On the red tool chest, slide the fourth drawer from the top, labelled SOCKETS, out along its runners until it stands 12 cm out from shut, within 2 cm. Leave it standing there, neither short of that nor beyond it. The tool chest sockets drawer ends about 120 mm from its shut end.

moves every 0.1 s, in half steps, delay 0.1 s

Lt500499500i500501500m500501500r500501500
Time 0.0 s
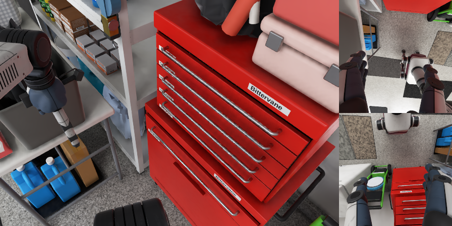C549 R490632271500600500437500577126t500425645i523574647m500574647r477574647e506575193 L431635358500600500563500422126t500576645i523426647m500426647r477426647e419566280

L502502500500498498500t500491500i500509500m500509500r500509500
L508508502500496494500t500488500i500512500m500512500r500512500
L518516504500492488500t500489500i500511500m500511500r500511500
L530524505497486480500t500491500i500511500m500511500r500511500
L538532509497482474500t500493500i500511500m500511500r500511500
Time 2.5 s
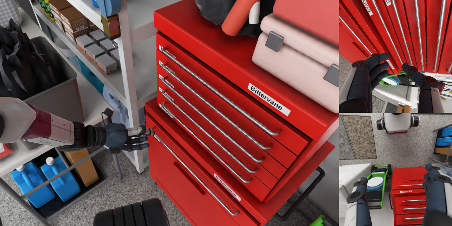C549 R490632271500600500437500577126t500425645i523574647m500574647r477574647e506575193 L486673373585541533547413486030t500525644i523477646m500477646r477477646e419580314

L553522525497478468500e531554533
L553520527497478468500
L553518527497478468500
L549516525499480470500e505556544
L543516519499484476500e437566600
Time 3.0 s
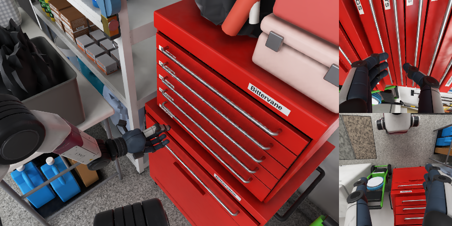C549 R490632271500600500437500577126t500425645i523574647m500574647r477574647e506575193 L500678380585518550523403496033t500526645i523476647m500476647r477476647e428595322

L537510519497486478500e384588633
L533498525499486478500e395602611
L531494529499486480500e438598570
L527496521500490484500e475570535
L516498516502494488500e492546516
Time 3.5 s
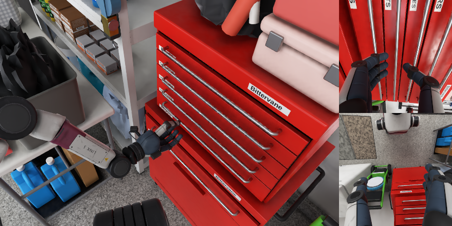C549 R490632271500600500437500577126t500425645i523574647m500574647r477574647e506575193 L510679386579504562505400501033t500526645i523476647m500476647r477476647e410617346

L506496508502498492500
L502500502
hold
hold
hold
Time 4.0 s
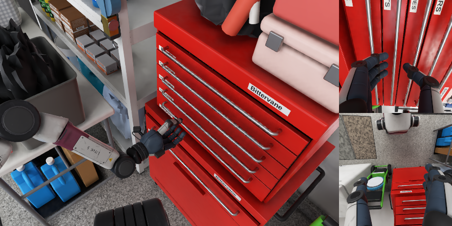C549 R490632271500600500437500577126t500425645i523574647m500574647r477574647e506575193 L511679388578500563500400500033t500526645i523476647m500476647r477476647e409623348

L508500508
L520500517t500496500i500504500m500504500r500504500
L531502525i500505500m500505500r500505500
L537500531t500496500i500505500m500505500r500505500
L539500531t500496500i500505500m500505500r500505500
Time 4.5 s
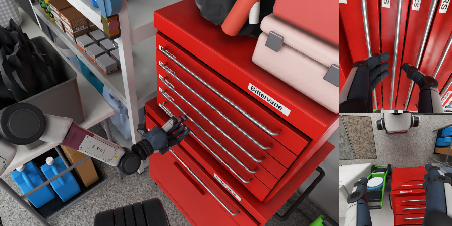C549 R490632271500600500437500577126t500425645i523574647m500574647r477574647e506575193 L516679392578500563500400500027t500524645i523479647m500479647r477479647e412625348

L535500529t500496500i500505500m500505500r500505500
L529500521t500496500i500505500m500505500r500505500
L520500515t500496500i500505500m500505500r500505500
L510500508t500496500i500505500m500505500r500505500
Lt500496500i500505500m500505500r500505500
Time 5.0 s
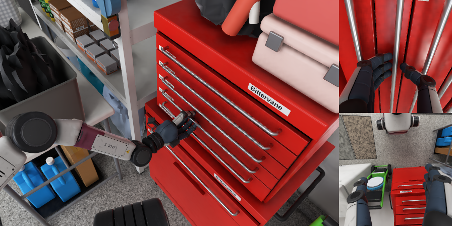C549 R490632271500600500437500577126t500425645i523574647m500574647r477574647e506575193 L524679398578500563500400500015t500519645i523485647m500485647r477485647e418629345

Lt500496500i500505500m500505500r500505500
Lt500496500i500505500m500505500r500505500
Lt500496500i500505500m500505500r500505500
Lt500496500i500505500m500505500r500505500
Lt500496501i500504500m500504500r500504500
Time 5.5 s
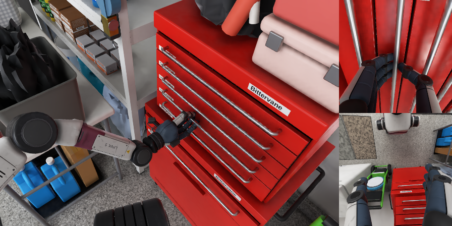C549 R490632271500600500437500577126t500425645i523574647m500574647r477574647e506575193 L524679398578500563500400500004t500514645i523492647m500492647r477492647e419629345

L498500498t500496501
L494498494t500496500i500501499m500501499r500501499
L486498488t500499499i500502499m500502499r500502499
L475500481t500488494i500509496m500509496r500509496
L461500469t500477487i500517492m500517492r500517492
